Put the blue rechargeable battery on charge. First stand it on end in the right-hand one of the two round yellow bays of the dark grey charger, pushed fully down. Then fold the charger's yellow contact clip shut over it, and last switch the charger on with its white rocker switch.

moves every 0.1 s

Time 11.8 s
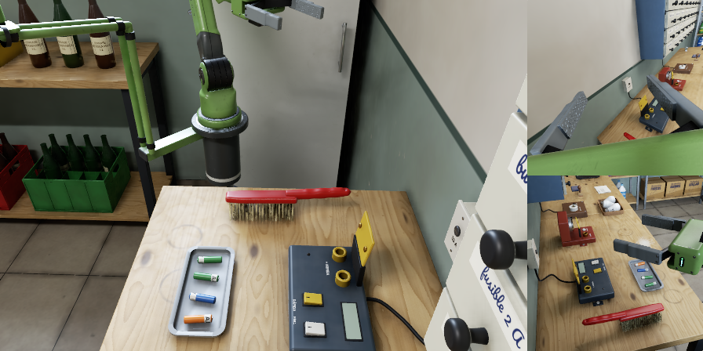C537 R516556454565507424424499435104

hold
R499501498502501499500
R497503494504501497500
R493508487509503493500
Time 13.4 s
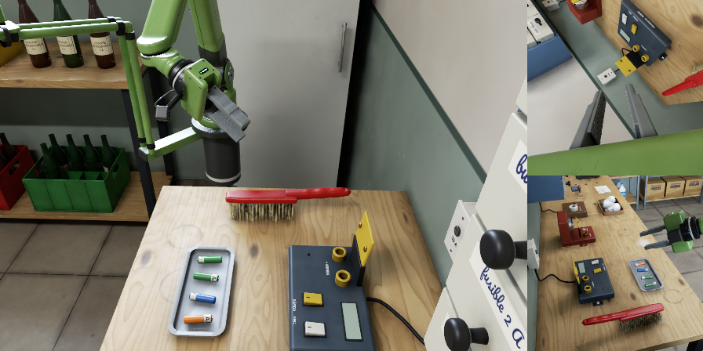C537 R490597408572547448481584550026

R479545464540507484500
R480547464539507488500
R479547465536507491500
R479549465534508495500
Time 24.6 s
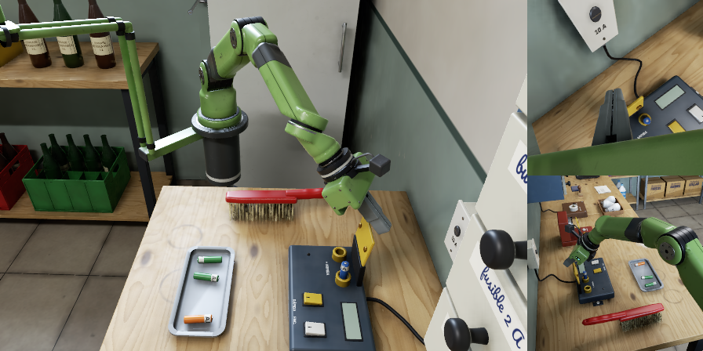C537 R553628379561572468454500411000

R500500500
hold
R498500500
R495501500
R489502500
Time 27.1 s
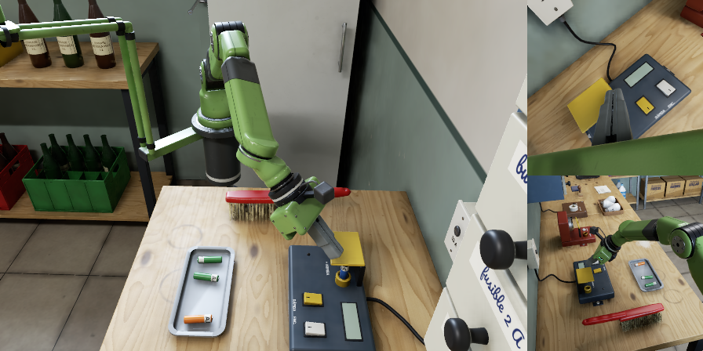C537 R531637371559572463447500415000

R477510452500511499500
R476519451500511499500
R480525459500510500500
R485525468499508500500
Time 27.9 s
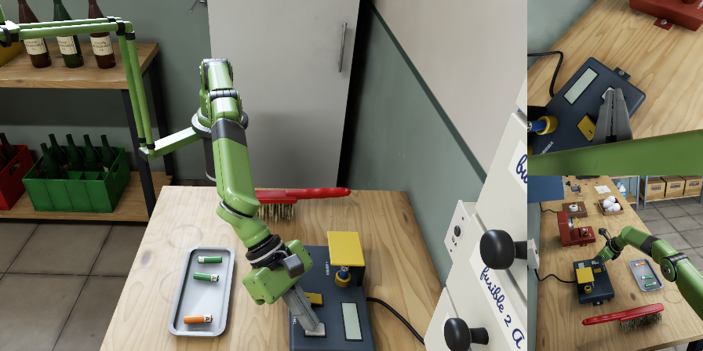C537 R519653348552571452432500426000

R500510499
R501508500
R501509501500500500500
hold
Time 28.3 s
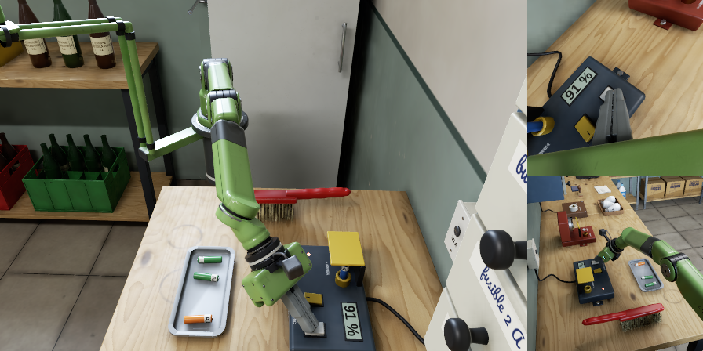C537 R519654348552570452432500426000

hold
R501509501
hold
R501507501
R500501502
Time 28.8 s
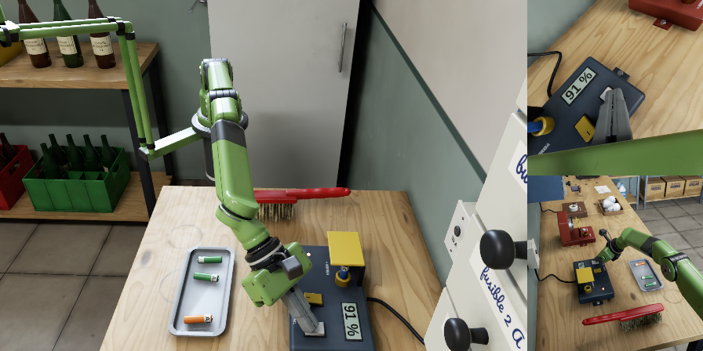C537 R519654348552570452432500426000

R498492504501500501540
R494473507500500500540
R491454508500500500540
R490448509500500500540
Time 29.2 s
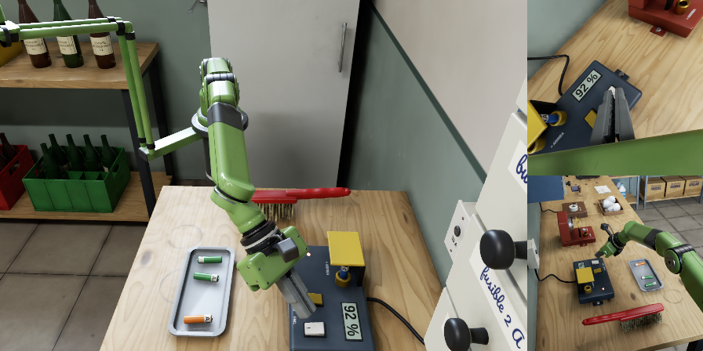C537 R517643350552571452432500426009

R491451509500500500540
R492462507500500500540
R495477505500500500540
R498490502500500500540
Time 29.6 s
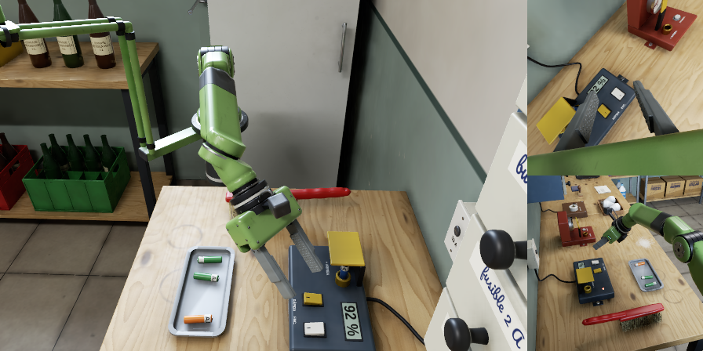C537 R514627353552571452432500427066

R500496501500500500538
R500499500
R500500500
hold
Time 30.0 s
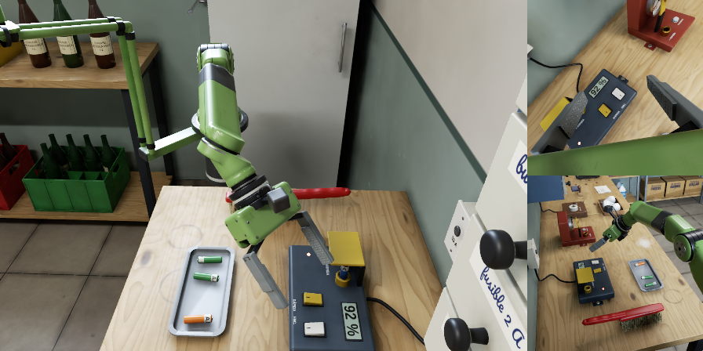C537 R513626353552571452432500427104

hold
hold
hold
hold
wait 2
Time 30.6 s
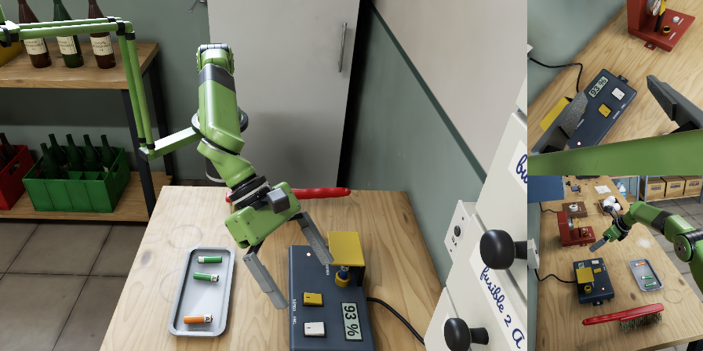C537 R513627353552571452432500427104

hold
hold
hold
hold
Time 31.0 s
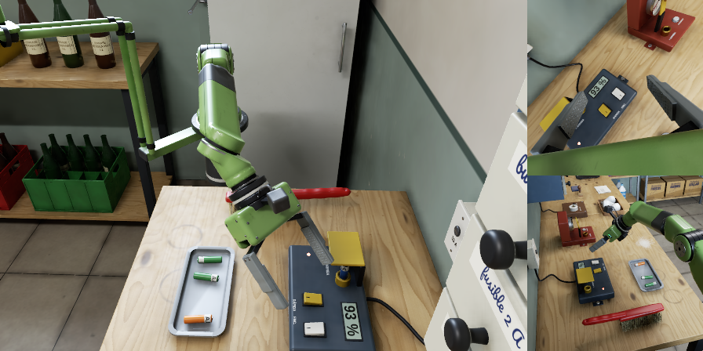C537 R513627353552571452432500427104

done
